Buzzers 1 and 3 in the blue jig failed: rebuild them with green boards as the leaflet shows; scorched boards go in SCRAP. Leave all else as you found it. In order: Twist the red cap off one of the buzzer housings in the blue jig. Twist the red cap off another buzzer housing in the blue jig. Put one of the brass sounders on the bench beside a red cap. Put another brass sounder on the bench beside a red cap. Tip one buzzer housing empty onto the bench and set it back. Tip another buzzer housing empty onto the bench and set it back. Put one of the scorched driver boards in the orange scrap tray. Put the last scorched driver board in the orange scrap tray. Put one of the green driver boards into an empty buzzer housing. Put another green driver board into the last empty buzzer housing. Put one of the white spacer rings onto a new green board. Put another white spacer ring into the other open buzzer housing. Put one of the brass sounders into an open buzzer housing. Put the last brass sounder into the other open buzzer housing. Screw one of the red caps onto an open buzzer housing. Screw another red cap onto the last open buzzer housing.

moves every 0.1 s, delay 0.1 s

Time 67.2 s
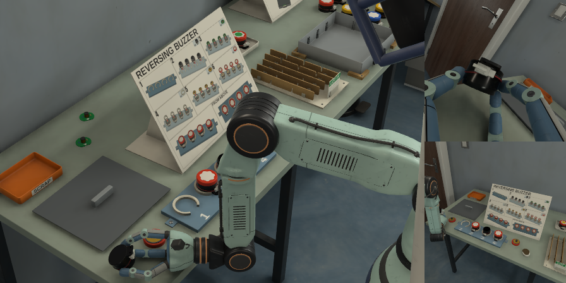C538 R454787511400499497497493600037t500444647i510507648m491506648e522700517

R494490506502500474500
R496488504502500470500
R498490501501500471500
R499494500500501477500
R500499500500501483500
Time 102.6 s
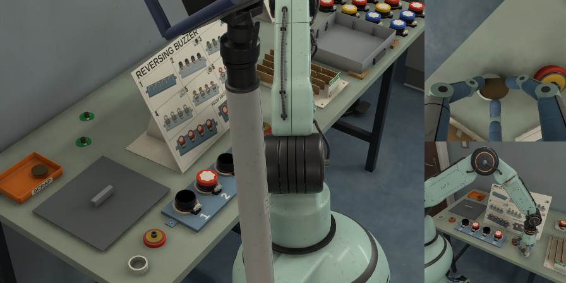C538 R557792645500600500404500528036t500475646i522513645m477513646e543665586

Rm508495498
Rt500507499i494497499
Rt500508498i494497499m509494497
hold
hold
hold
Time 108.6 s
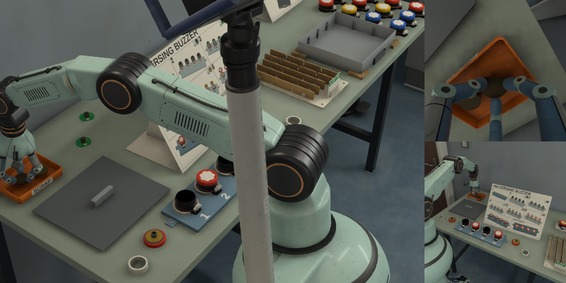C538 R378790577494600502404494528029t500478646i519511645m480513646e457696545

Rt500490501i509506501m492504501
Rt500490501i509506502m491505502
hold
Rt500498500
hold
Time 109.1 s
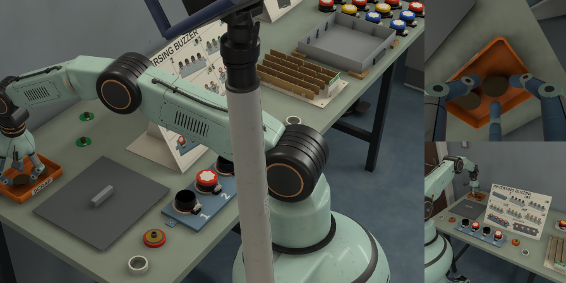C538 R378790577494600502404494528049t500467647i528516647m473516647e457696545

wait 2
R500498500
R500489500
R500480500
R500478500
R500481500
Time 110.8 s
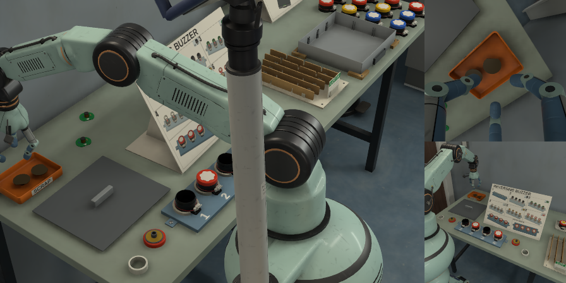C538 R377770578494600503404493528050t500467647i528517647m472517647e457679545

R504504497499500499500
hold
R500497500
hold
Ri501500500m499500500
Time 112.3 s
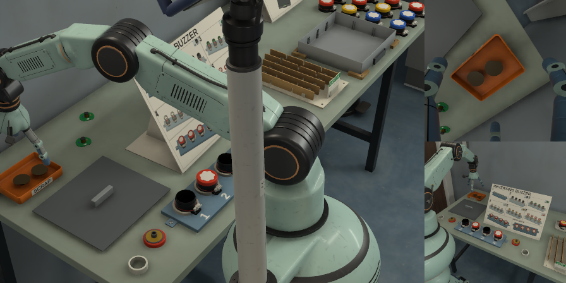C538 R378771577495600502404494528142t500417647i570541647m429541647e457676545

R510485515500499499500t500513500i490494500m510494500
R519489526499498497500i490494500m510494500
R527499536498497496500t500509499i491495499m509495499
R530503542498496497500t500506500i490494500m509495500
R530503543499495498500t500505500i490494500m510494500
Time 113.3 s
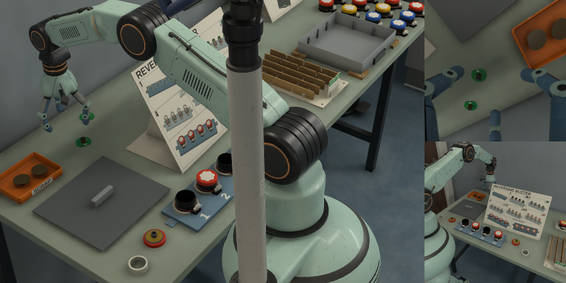C538 R404770613500600499401500514087t500443647i542524647m458524647e467675563

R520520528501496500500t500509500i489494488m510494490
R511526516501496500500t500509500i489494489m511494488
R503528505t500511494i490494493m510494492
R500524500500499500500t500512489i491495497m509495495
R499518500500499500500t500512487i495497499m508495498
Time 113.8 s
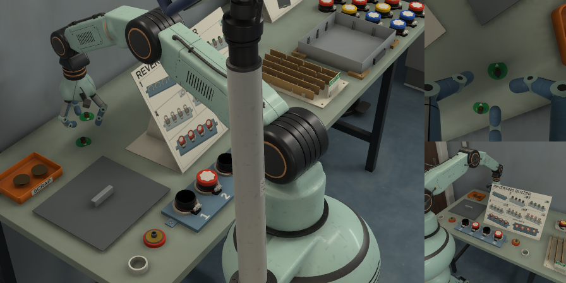C538 R411782623500600500400500508050t500459644i525514633m474515634e470682570

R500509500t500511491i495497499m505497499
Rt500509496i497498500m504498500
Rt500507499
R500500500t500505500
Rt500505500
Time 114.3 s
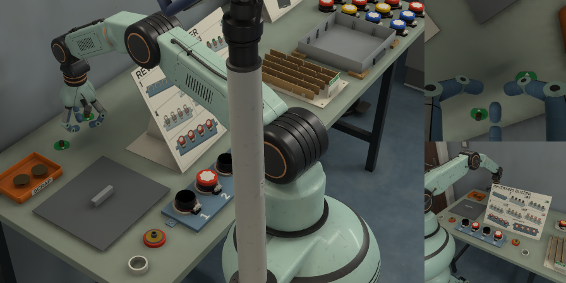C538 R411785623500600500400500507030t500474633i519511633m482511632e470685571

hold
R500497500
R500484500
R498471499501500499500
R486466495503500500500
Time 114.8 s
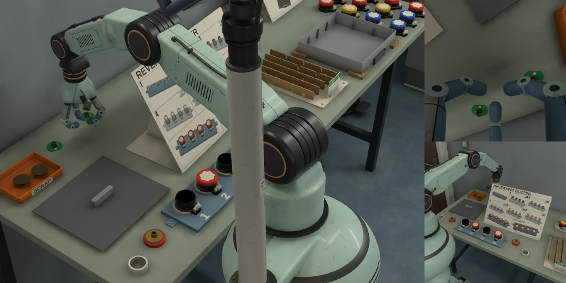C538 R411781623500600500400500507027t500479633i519511633m482511632e470683570

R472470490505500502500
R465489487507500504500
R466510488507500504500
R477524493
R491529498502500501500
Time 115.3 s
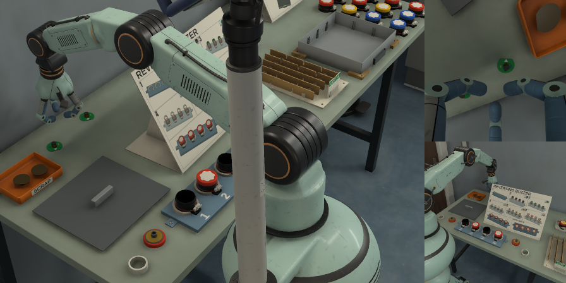C538 R396775618495599510400495507027t500479633i519511633m482511632e466681564

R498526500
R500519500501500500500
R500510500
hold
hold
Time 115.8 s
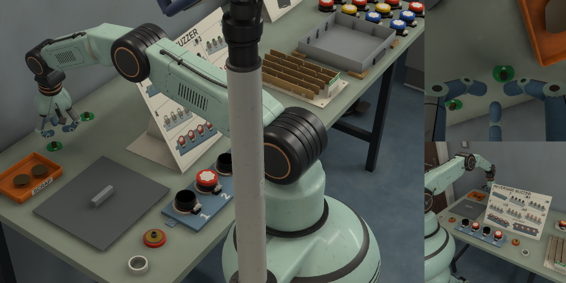C538 R395785618495599512400495507027t500479633i519511633m482511632e463689564

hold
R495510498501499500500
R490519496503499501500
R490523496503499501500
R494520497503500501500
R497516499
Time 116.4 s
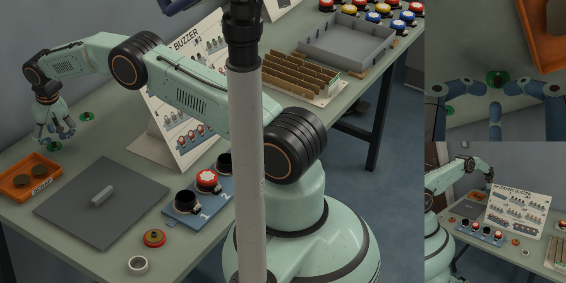C538 R392792616495599515400494505027t500479633i519511633m482511632e461694563

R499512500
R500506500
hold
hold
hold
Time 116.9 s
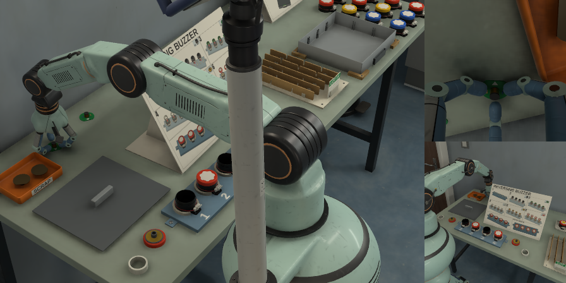C538 R391797616494599516400493506027t500479633i519511633m482511632e460697562

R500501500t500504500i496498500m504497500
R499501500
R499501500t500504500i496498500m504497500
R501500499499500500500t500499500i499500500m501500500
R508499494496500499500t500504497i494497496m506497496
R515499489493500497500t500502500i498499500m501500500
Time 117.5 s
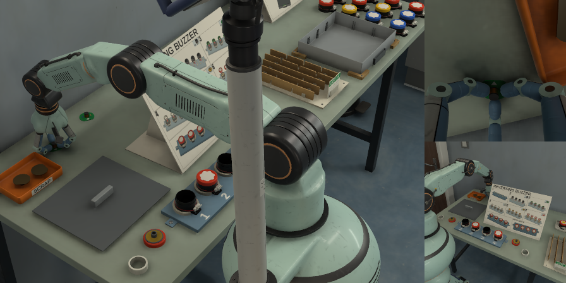C538 R391797616494599516400493506018t500482633i515509633m486508633e460698563

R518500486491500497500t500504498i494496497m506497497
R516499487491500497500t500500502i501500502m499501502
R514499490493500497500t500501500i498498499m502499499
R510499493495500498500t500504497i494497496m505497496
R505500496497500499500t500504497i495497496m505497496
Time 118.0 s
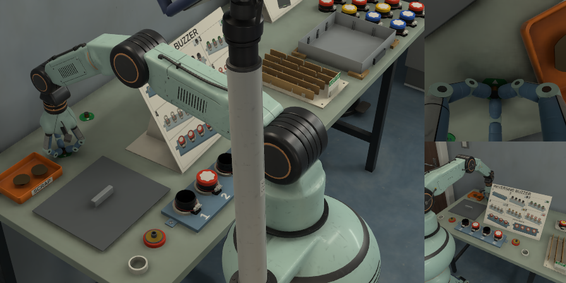C538 R400797609499600501400499506011t500485632i511506632m489506631e463691564

Rt500503499i496498498m504498499
Rt500501500i499499500m502499500
Ri500499500m501499500
Ri499499500
R501502499t500502499i498498499m502499499
hold
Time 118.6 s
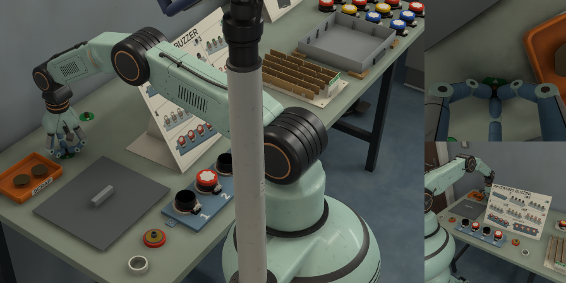C538 R401796608500600500400500506009t500486631i510506631m490506631e463691564

hold
R500503500
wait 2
R500487500
R501470499500499500500
R504453497500498500500t500503499i497498498m504498498
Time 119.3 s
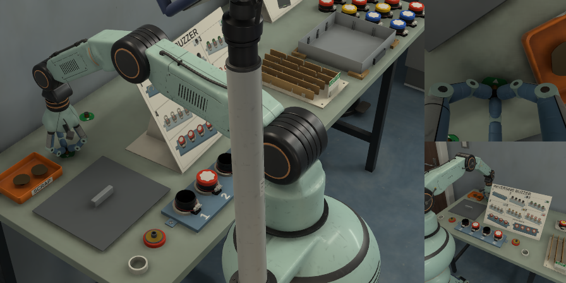C538 R401790608500600500400500506009t500486631i510506631m490506631e464686564

R510446492500496500500i496497498m505497498
R520446484500495500500t500504499i495497497m505497497
R531452476500495499500t500504498i494497496m506496496
R541461469499494499500t500505497i494496495m507496495
R548471467499494499500i493496494m508496494
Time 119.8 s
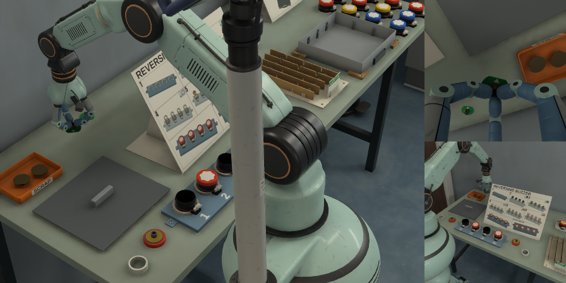C538 R411766600499600501400499498008t500486632i510506632m490506632e471661558

R554478470499493499500t500506496
R558484474499493499500
R561491480499493499500
R563496485499493499500
R564499488500492498500
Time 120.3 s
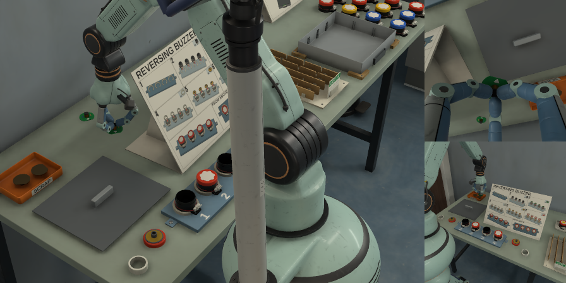C538 R442757587499600500401499485008t500487632i510506632m490506632e490635547

R565501489500492498500
R565503491499493499500
R564505494499493499500
R564510500500493499500
R562516506500493499500
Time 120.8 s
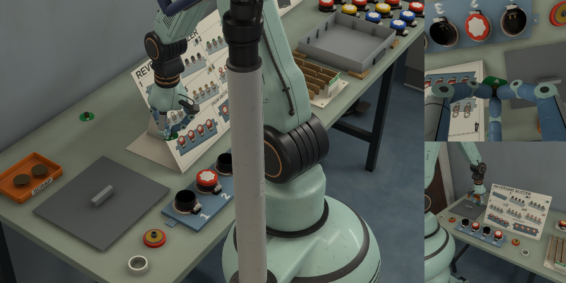C538 R477758583499600500404499472008t500487632i510506632m490506632e507625542

R558521511500494499500
R554524515500494499500
R546526515500495499500
R537528513500497499500
R524531509501498499500
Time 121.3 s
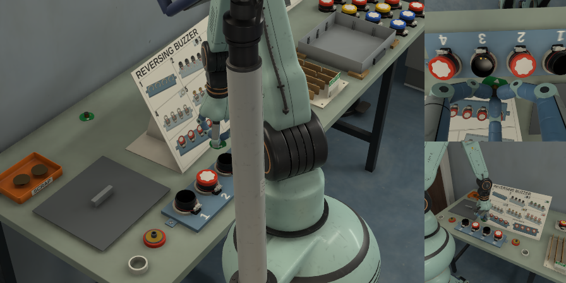C538 R506770589499600499408499462008t500487632i510506632m490506632e516627553

R511531504501498499500
R504527501500498499500
R501519501
R500510500
hold
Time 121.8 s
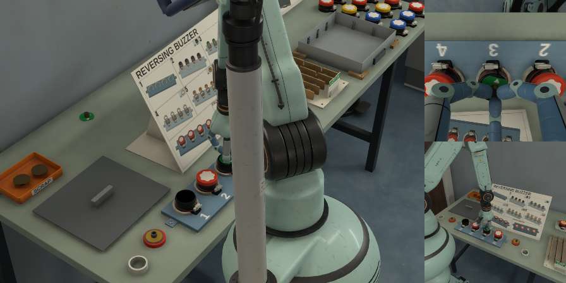C538 R510784591500600499409500459008t500487632i510506632m490506632e515637567

hold
hold
R500500501500494500500
R498500503500484500500i493495495m509495493
R497499504498480498500
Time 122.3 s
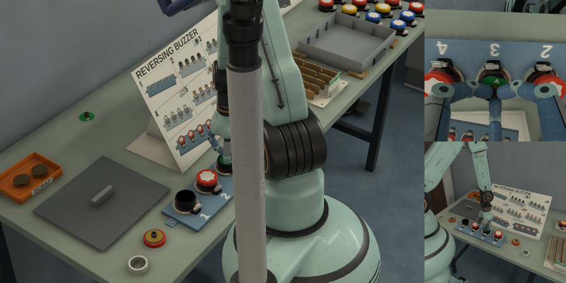C538 R510784591500600500412500453008t500487632i510506632m490506632e514637567

R498497503495485493500
R499496503493490489500
R498499503491495487500
R498502503491499487500
R499504502495500492500
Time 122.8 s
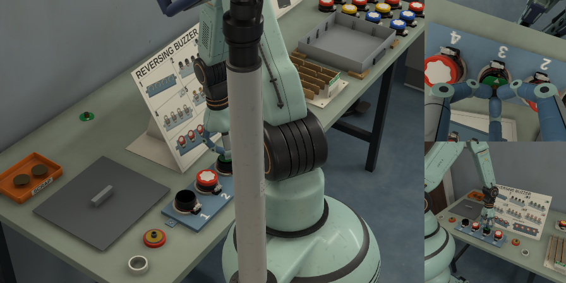C538 R509783592517598489424506435008t500487632i510506632m490506632e510639568

R499504501
R499502501
R498501501502500503500
R499502500505500508500
R501503498507500512500
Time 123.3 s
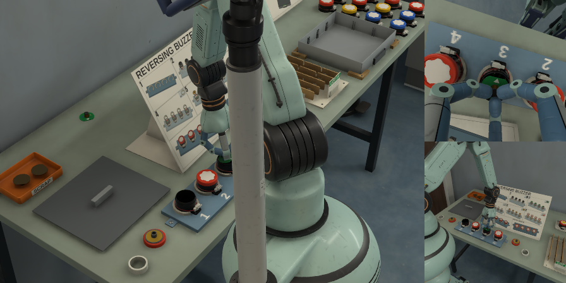C538 R509784593518598488424506435008t500487632i510506632m490506632e507642570

R502504497508500513500
R502504498508500512500
R502504499506500507500
R502505500
hold
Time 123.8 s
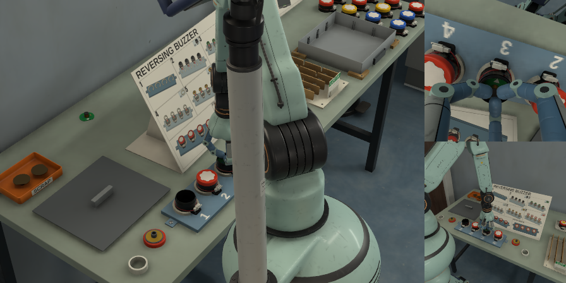C538 R509787593500600501424501436008t500487632i510505632m490506632e513639569

hold
R500500500
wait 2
Rt500504497i494497496m507496494
Rt500502499i498499499m503499498
Rt500499500i501500500m499500500
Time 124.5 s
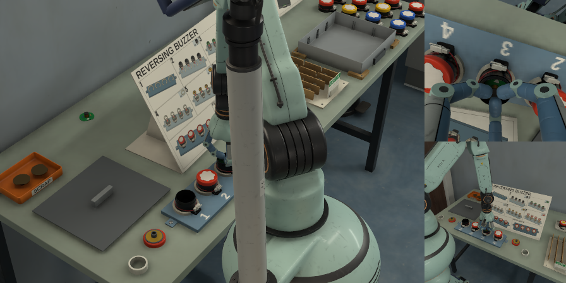C538 R509787593500600501424501436008t500487632i510505632m490506632e513640570

Rt500497500i503502500m497502500
Rt500495500i504503500m495503500
Ri505503500
Ri503502501m496502501
hold
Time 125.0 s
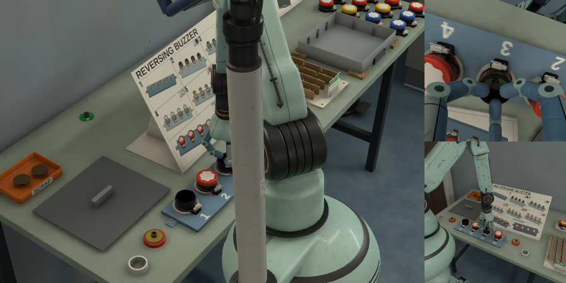C538 R509787593500600501424501436018t500482632i514508632m486508632e513640570

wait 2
R500499500
R497490502500502500500
R494480504500504500500
R491480507500509500500
R488486510499515500500
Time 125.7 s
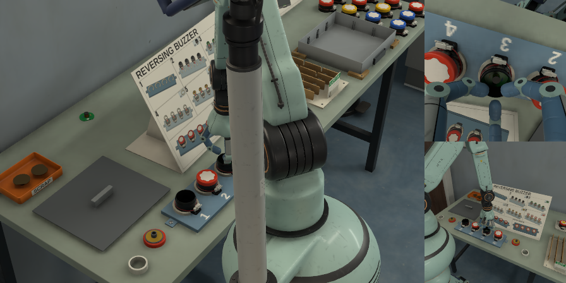C538 R508782594500600501421501439020t500481632i515509633m484509632e514636565

R486490512499516500500
R486491511500515500500
R491494506500509501500
hold
R500500501500500500500
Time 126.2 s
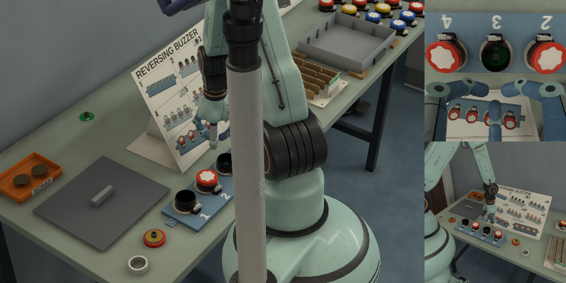C538 R502777598500600500409500459020t500481632i515509633m484509632e513635564

hold
hold
R499486500t500497500i503502500m497502500
R498470501500501500500
R491458505500502500500
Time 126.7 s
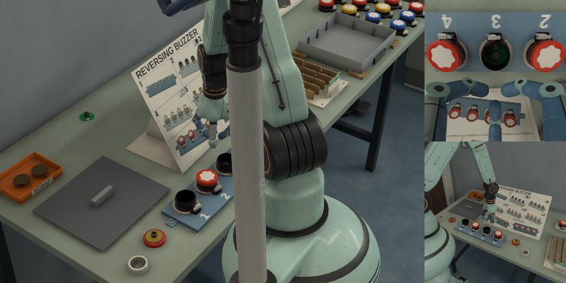C538 R501775599500600500409500459022t500481632i516509633m484509632e513633562

R482451511500503500500
R477447514500503499500
R477446515500504499500
R476444515500504500500
R476445515500504500500
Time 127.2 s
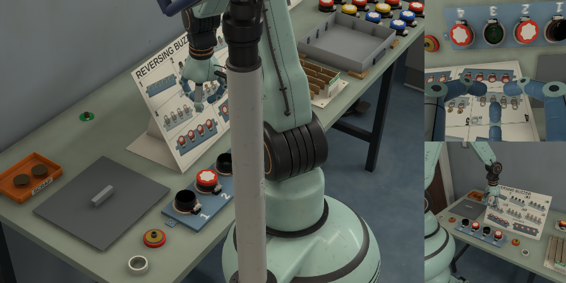C538 R492748604500600501407500464027t500479632i518511633m481511632e517624547

R473446517500505500500
R469451519500505500500
R462460524500505500500
R455471528500506500500
R450484531500506500500
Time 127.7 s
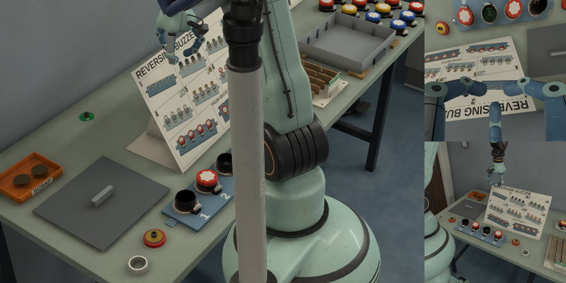C538 R473719615501600501404501473027t500479632i518511633m481511632e513624546

R446494533501506500500
R445500534501506501500
R445502534501506501500
R446508533501506501500
R447517532501506501500
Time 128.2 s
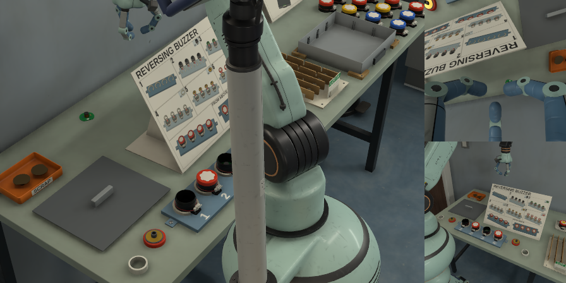C538 R448716631501600502401502483027t500479632i518511633m481511632e498639560

R454531528504506503500
R461543524508505506500
R468550520510505509500
R473555516510505510500
R475559515510504510500
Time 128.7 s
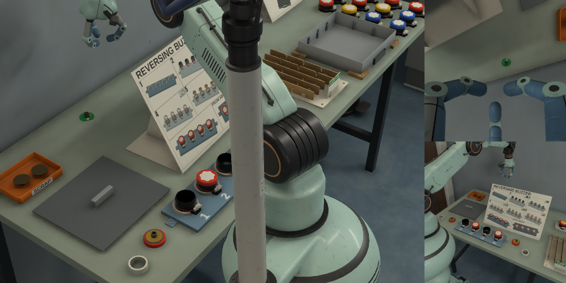C538 R423736645493599512400494495027t500479632i518511633m481511632e483664572

R476558514510504510500
R477557514510504510500
R478554513509503509500
R483552510506503507500
R489546507503502504500
